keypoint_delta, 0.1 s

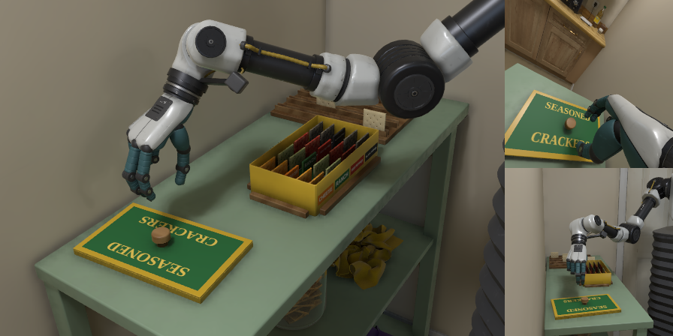R -165 482 790, -4 100 -4, -74 -5 -67, 46, tips 15 17 124, 23 77 125, 6 77 125, -10 40 66, -21 39 60. Base. Camera 589, -3 50 86, 100 5 0

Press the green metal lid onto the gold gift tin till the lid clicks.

R502499501503500503497499497t500500500i500500500m500501500r500500500l501500500 B510502523
